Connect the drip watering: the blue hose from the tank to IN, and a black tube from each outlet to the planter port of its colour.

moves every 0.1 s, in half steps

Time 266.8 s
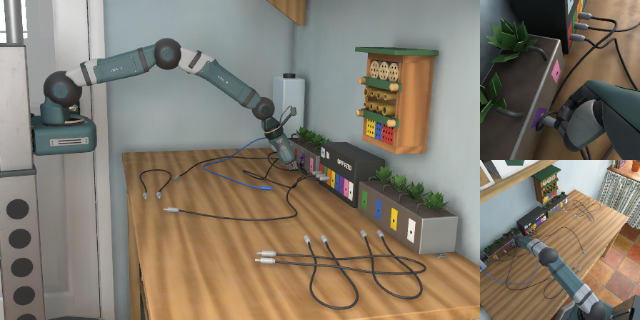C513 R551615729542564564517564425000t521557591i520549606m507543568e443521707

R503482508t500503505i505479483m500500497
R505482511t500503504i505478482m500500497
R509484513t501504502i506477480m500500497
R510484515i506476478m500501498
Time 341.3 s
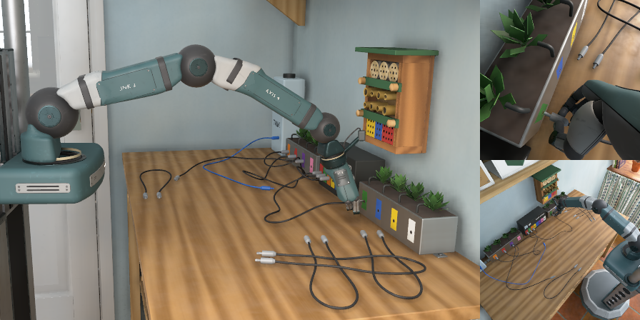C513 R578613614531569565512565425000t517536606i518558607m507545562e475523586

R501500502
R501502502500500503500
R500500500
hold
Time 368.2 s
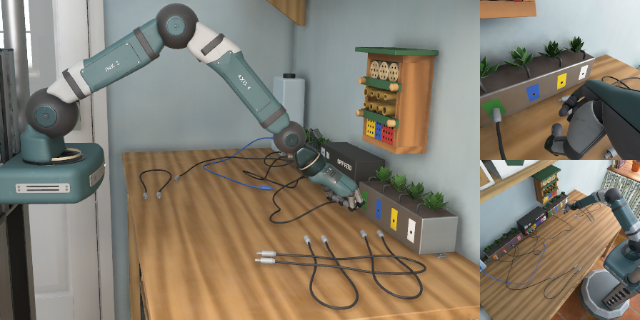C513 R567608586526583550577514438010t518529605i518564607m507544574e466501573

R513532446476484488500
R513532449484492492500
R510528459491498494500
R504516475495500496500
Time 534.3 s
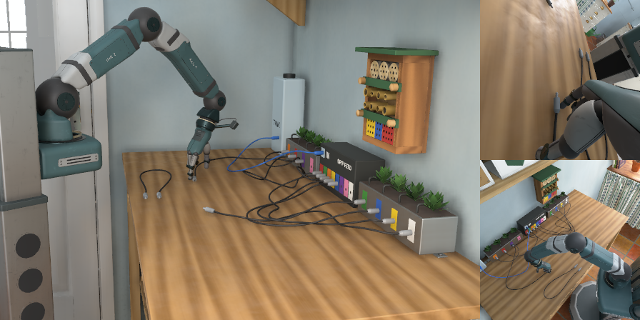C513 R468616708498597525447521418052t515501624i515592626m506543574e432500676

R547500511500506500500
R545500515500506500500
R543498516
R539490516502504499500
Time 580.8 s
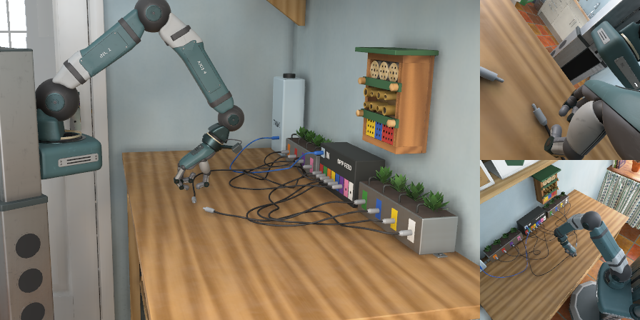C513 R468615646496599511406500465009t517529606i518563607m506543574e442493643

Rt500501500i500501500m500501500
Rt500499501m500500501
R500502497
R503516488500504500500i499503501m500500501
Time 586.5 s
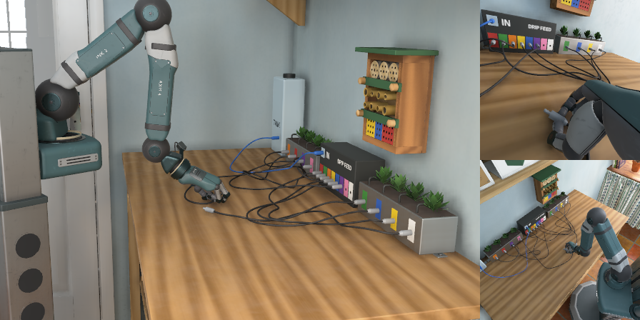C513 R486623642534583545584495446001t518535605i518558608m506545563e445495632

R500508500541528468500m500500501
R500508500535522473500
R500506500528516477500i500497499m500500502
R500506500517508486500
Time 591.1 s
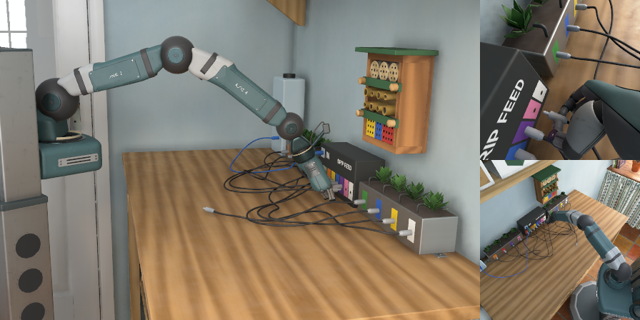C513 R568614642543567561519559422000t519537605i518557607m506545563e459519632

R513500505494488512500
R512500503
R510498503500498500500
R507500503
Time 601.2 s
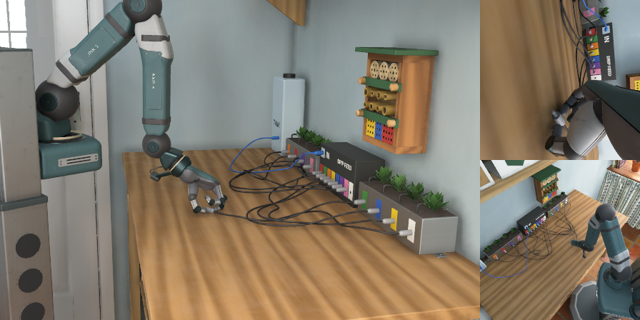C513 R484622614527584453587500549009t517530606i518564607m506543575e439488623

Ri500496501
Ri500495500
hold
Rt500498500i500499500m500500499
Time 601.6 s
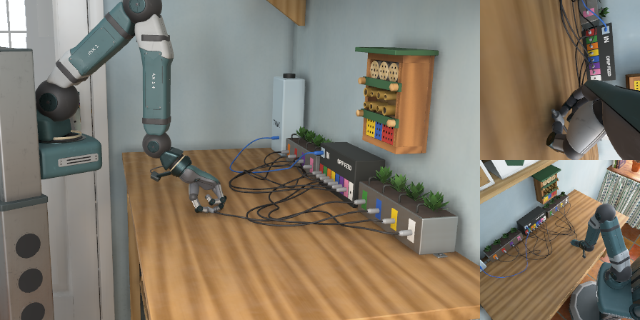C513 R484622614527584453587499549003t518534606i518561608m506543574e439488623

R499504498501502502500t500499499i500498499m500500497
R498504497511510505500t500500499
R499504496521522509500t500502499i500497499m500500497
R499504496531534512500m500500497
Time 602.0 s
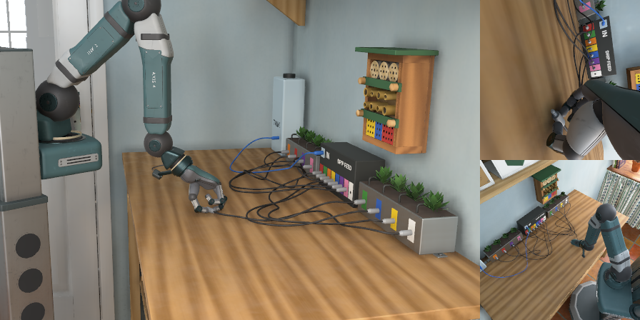C513 R484622614521588457591499542004t518533605i518560607m506543571e438487623

R501504494538542512500i500498500m500500497
R502504496541548510500m500500497
R502504496542552507500m500500497
R501504494541554502500
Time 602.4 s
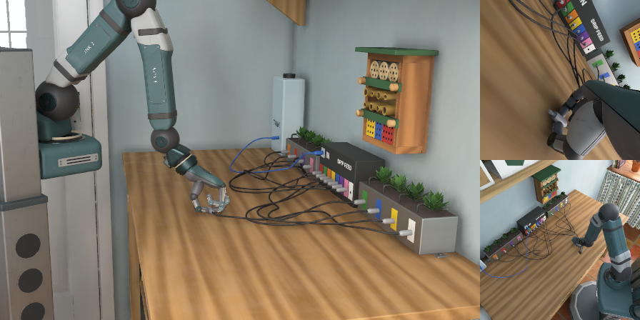C513 R483623615505598480599497510002t517534605i518559606m506543568e435485621

R501504494542556500500m500501498
R501504494540554494500
R499504496539554489500
R499504496539554486500
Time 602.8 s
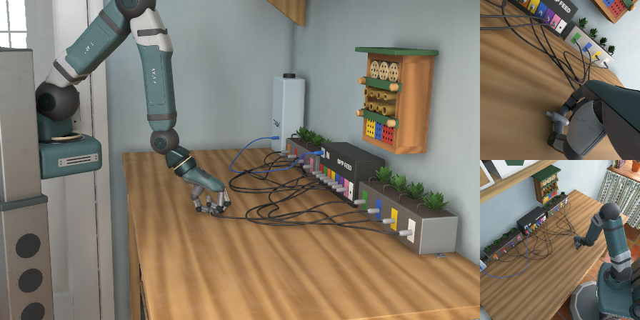C513 R483623615506600507596496471002t517535605i518559607m506544566e436486619

R499504496539554482500
R499504496539552475500
R498504497538548470500
R499506498539544465500
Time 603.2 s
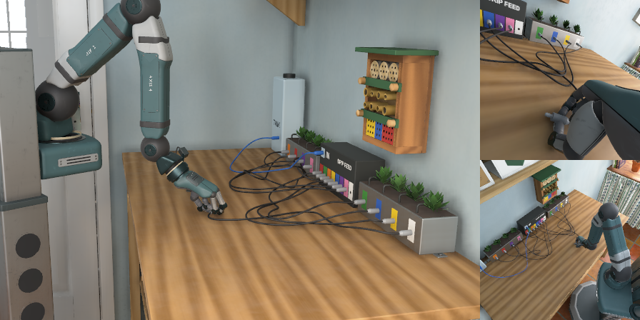C513 R484623615529592528578495438002t517535604i518560607m506544566e440490617

R499506498538540460500
R502506499537534459500
R502508499532528459500
R499506498527522466500
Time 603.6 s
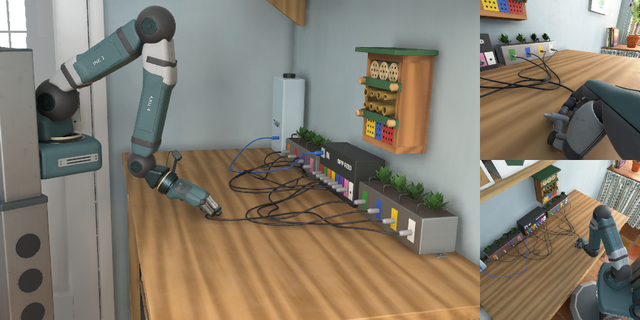C513 R486623616560571538559494419002t518535604i518560608m506544566e450503614

R499506498520514473500i501497499
R500504500511508485500
hold
hold
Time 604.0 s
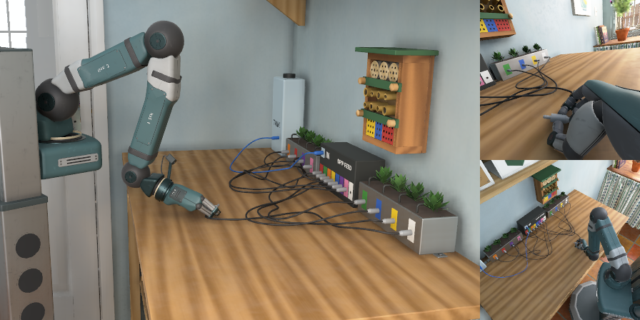C513 R486622615570559540553495415003t518535605i519560608m506545566e454510613

Rt500501500i500497499
Rm500499501
Rt500499501i499500500m500500502
R500506500t500497501i500502500m500499507
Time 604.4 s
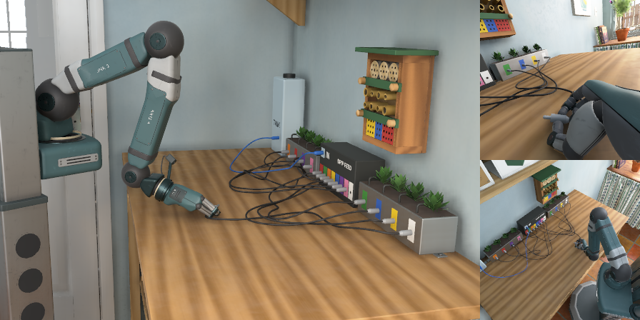C513 R486622615570559540553495415003t518534605i518560608m506544566e454510613

Ri500503500m500500505
Rt500497501m500501506
Rt499498501i499502500m500501506
R503504500504502495500t499498501i500501500m500502507
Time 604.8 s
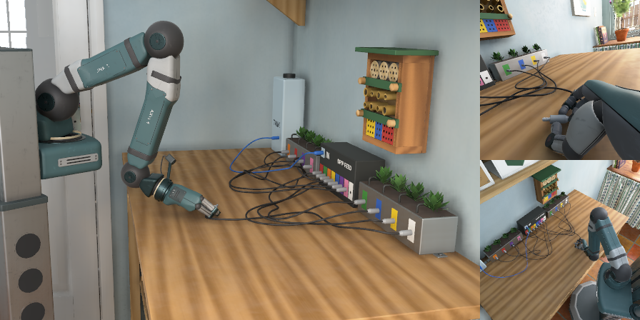C513 R486622615570559539552494415006t519532606i518562608m506543569e454510613

R501502502507504490500m500501506
R501502502509504489500t498499500i500499500m500501506
R501500502509504489500m500501506
R501500502507502490500m500502506
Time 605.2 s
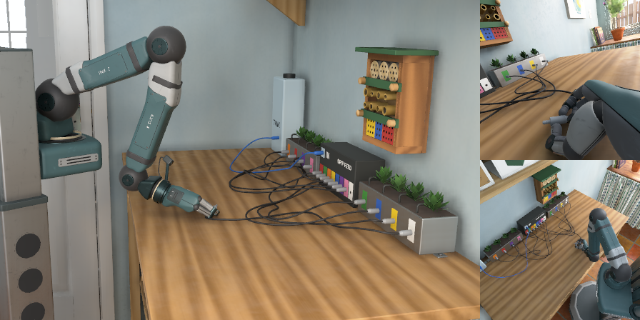C513 R485621615575553539549495413008t517530607i518563608m506542575e455513612

Rt500501500
Rt501501500i500499499
hold
R504504502t501502500m500502501
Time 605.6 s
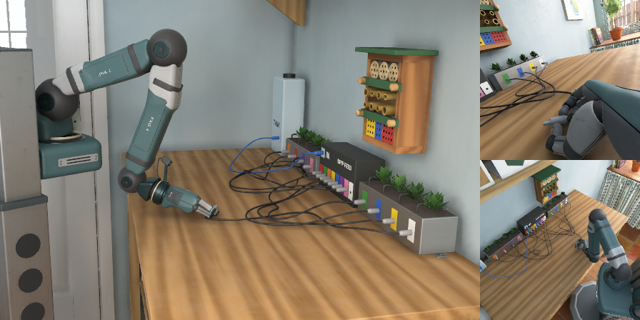C513 R485621615577551539549494413007t517531607i518563608m506543576e456515612

Rt500501499i500498499m500501499
Rt501503499i501496499m500500497
Rm500500497
Rm500500497
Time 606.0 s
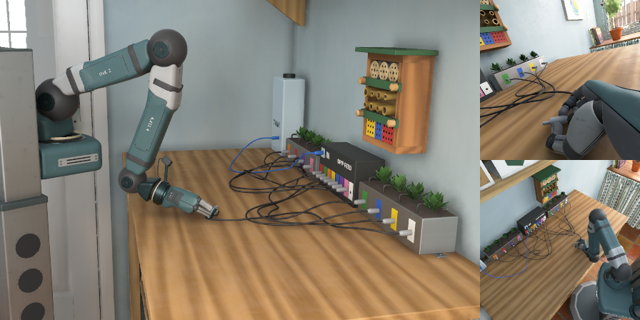C513 R486621615577551540549494413005t518532606i518562608m506543573e456515612

Rt500502499m500500497
Rm500500497
Rm500500497
Rt500502500i500497499m500500497
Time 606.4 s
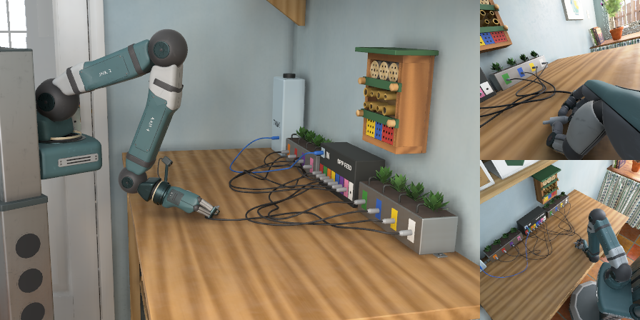C513 R486621615577550540549494413004t518533605i518561607m506544569e456515612

hold
Rt500499501i500501500m500500499
Rt498491502i499509501m500500502
Rt498484501i498516500m500500505
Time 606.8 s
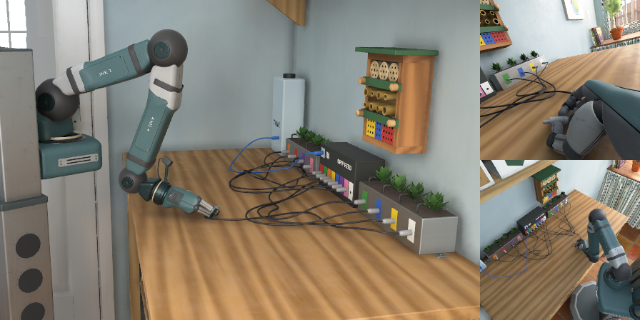C513 R486621615577550540549494413006t517532607i518562607m506544568e456515612

Rt498485502i498516500m500500505
Rt498488500m500500506
Rt497491499m500501506
hold
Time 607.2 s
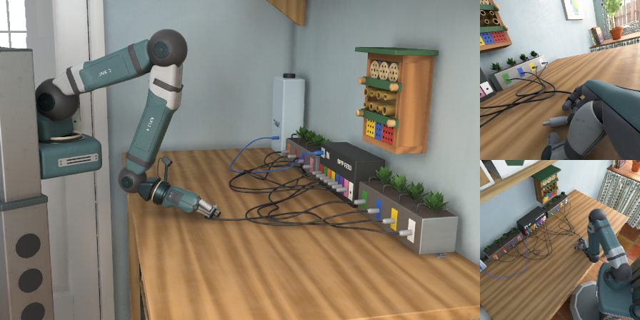C513 R486621615577550540549495413030t516516608i516578608m506543573e456515612

Rt499495498m500501505
R514494499m500501504
R530482498t500498498
R529462499t501500499
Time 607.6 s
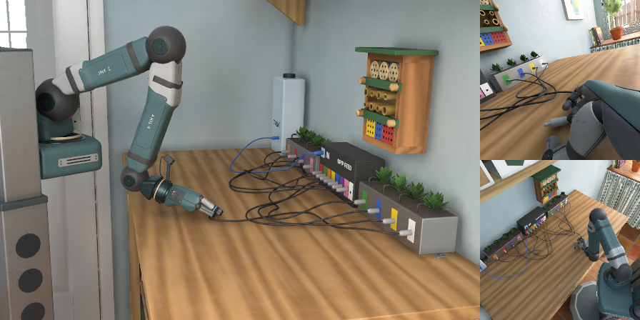C513 R488619614577550540549495413033t515513608i516578608m506544577e454512613

R511446502t501502499m500501499
R491450504m500500497
R487472502
Rt500501500
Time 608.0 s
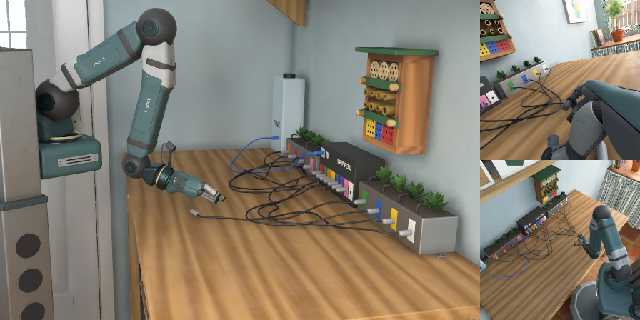C513 R488611615577550540549495413031t516515607i516578608m506544576e449502614

hold
hold
R500498500
R500488500e500488500
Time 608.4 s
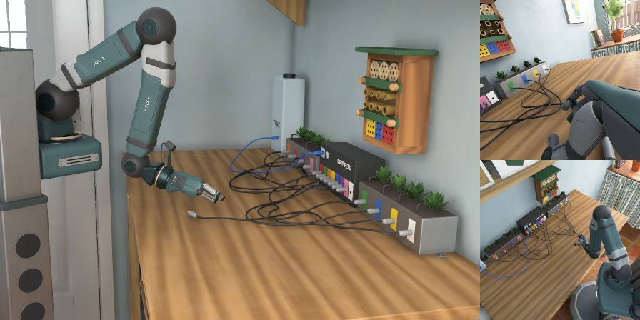C513 R488610615577550540549495413030t516516607i516578608m506544575e449502614

R500470500e500470500
R500456500e498456501
R500450500e496450501
R500452500e496452501
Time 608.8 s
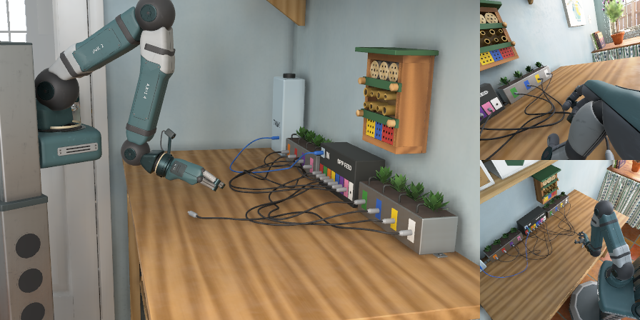C513 R488601615577550540549495413030t516516607i516578608m506544575e448493614

R500460500e502462499
R500478500e509480499
hold
hold
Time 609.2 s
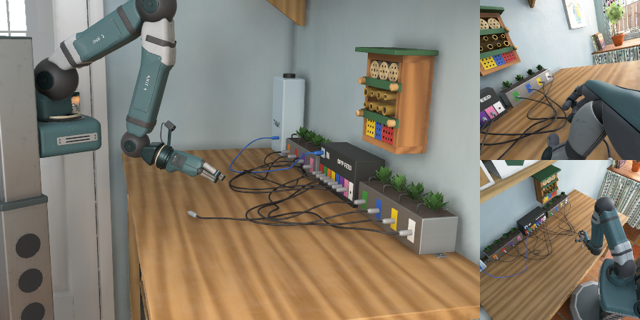C513 R488597615577550540549495413030t516516607i516578608m506544575e449488614

hold
hold
R502500499498500501500i500499500
R516500496485494506500t502511499i501488500
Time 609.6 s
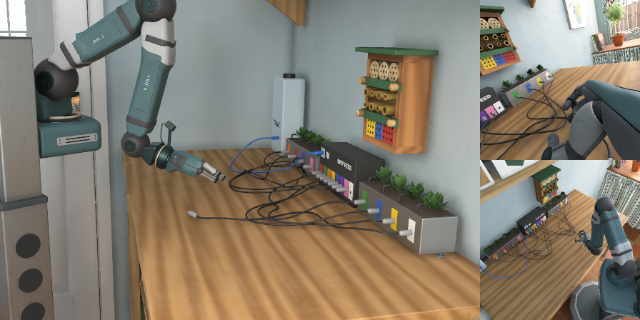C513 R488597615576551540549494413030t516516607i516578608m506544575e449488614

R530500491468488513500
R523500488452478522500t501511499i501489500
R509500489438472527500t500499499i500500499m500500499
R500500490433466531500t500499499i500500499m500500497
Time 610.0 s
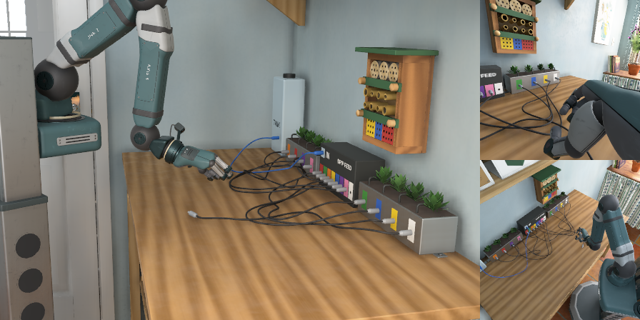C513 R492598612560575528565473429015t517525606i517567607m506544574e444481615

R496502491432464532500t500502500i500498500m500499500
R489504491433460531500t499496500m500499500
R484504492435458529500t500498500i501495500m500500498
R485506493439458529500t500501500i500501500m500501501
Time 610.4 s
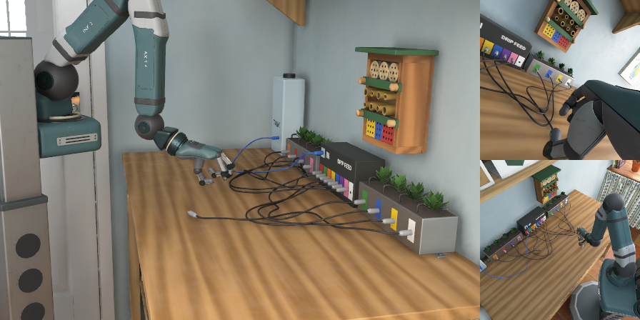C513 R489600609540592504585465462016t516523606i518565607m506543573e437474616

R488508494441458528500t501504500i500499500m500501500
R487510495444458525500i500501500m500500502
R484512494447458526500t501500500i500499500
R481516494451458525500t500502499i500497499m500500499
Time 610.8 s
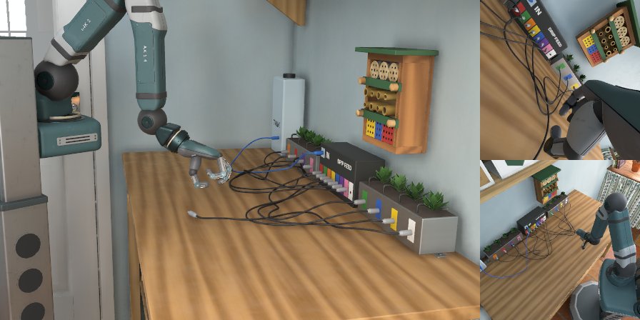C513 R486602607525594476597475503012t517527606i518565607m506543574e434471617

R480522492453460524500t500501500i500499500m500500501
R476534490460464519500t500503499i500498499m500500498
R473546490467470516500t500501501i500501501m500500501
R473550490477480512500
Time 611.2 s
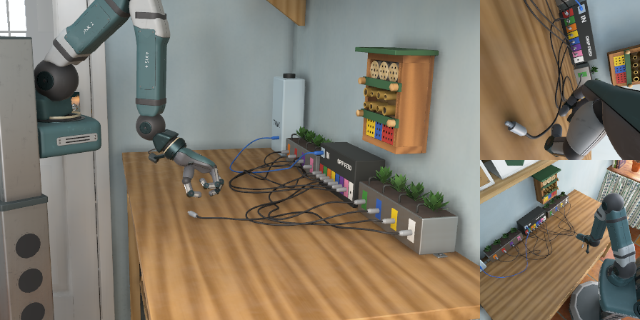C513 R480610604521586453594496535009t517529606i518563607m506543573e438475617

R476544490484488509500t500500501
R485526493492494503500i500501500
hold
R498502501500500500500
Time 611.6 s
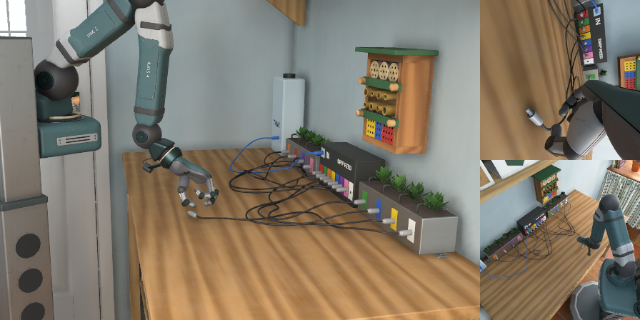C513 R477614603521584450592500538010t517529606i518565608m506543574e443480615

R500500500
R498502501
R489516505
R477532509500498500500
R477538509
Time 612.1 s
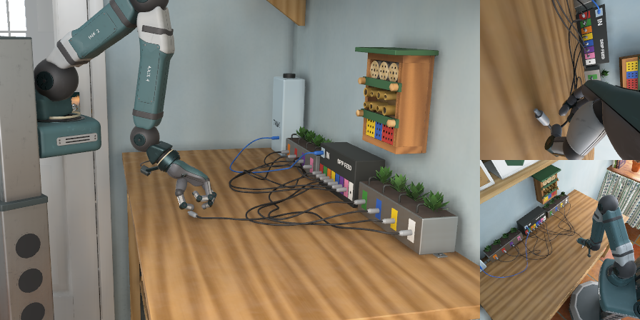C513 R475618604521584450592500539010t517529606i518565608m506543574e445483614

R485534506
R492522503
hold
hold
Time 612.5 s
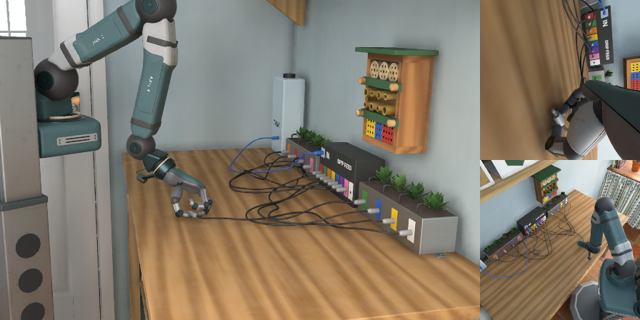C513 R473622604522584450592500539010t517529606i518565607m506543574e449489614

hold
Rt500505500i500496500
hold
hold
Rt501502500i501496501
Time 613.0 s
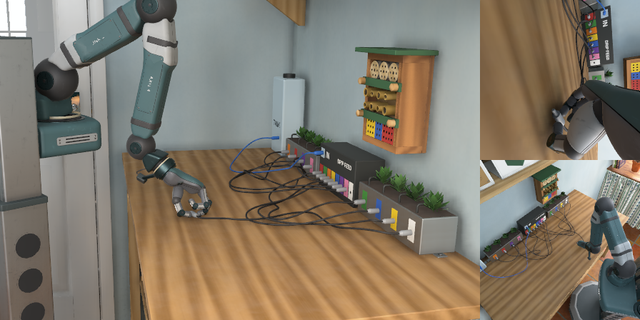C513 R473622605522584450592500539004t517534606i518562607m506543574e449489614

Rt501501500i501496501
Rt501497500
Rt500499499i500499499
Rt500504498i500496498m500500498
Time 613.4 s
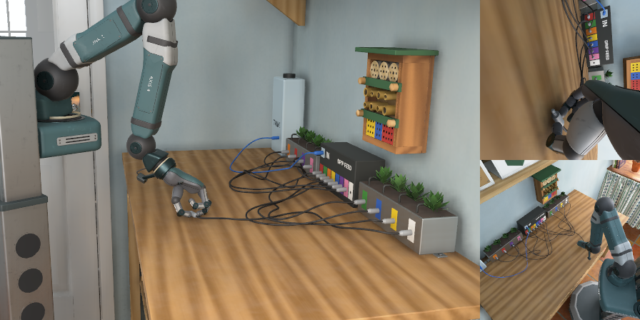C513 R473622605522584450592500539004t518532606i518560607m506543574e449488614

Rt501510496i501491496m500500497
Rt502510496i502490496
R501500504506504501500t501508496m500500497
R504496512517512503500t501509496m500500497
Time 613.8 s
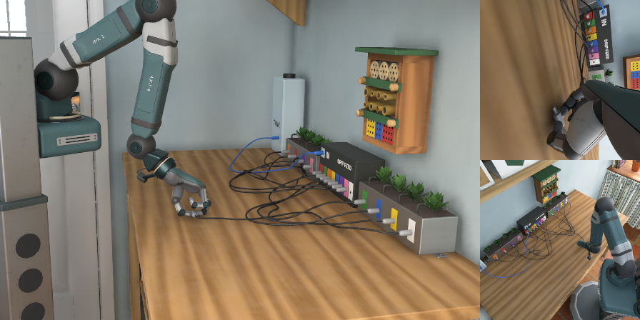C513 R473622605520585452593499537001t518535605i519558607m506544571e449488614

R507492524530522503500m500500497
R514488537540530504500t501507497i501492496m500500497
R518490549545534505500t500504498i500495497m500500497
R522496561548536505500t500503498m500500497
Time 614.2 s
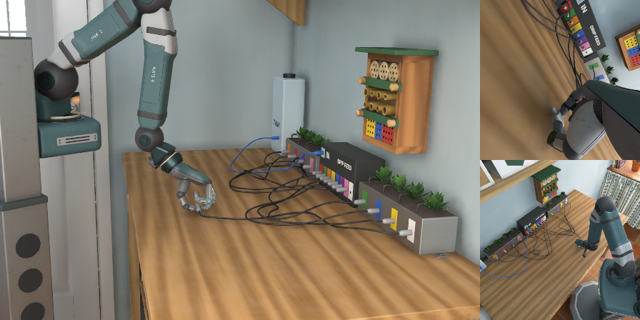C513 R475621613511595471598494519001t518535606i519558608m507544567e446483618

R520504559546538506500t500504498i501494497m500500497
R516510550542538507500t500506497i501493496m500500497
R510512535535534507500t500507497m500501498
R505512521526528506500t500508496i501492495m500501498
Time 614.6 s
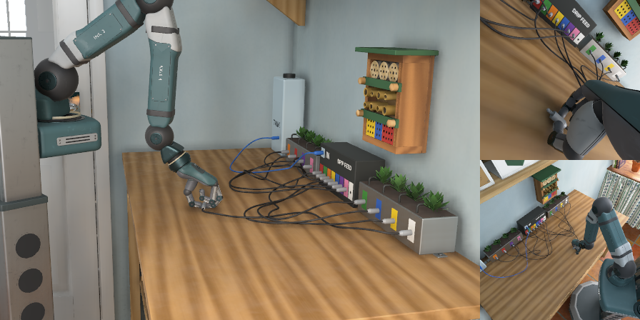C513 R478623624502600501599499488001t517535605i518558607m507544564e446482623

R504508512517518503500t501507497i502493496
Rt501503499i501496498m500501499
Ri501495498
R500504500500500500500t501505499i500494497
